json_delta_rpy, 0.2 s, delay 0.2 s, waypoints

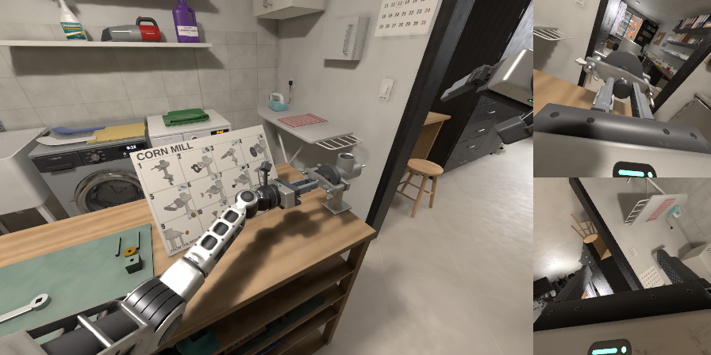R 597 -269 1264, 88 0 -47, 18 93 33, 110. L 661 19 1010, 67 -74 0, -73 -65 22, 28. Base. Head 14 32. Camera 127 22 1354, 82 20 -53, 24 -97 0

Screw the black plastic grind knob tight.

{"right": {"position": {"x": -0.2, "y": -0.1, "z": 0.0}}, "left": {"position": {"x": -0.6, "y": -1.0, "z": -0.1}, "rotation": {"roll": 40.6, "pitch": -35.8, "yaw": -13.7}, "grip": 0.01}, "head": {"pan": -0.1, "tilt": 0.0}}
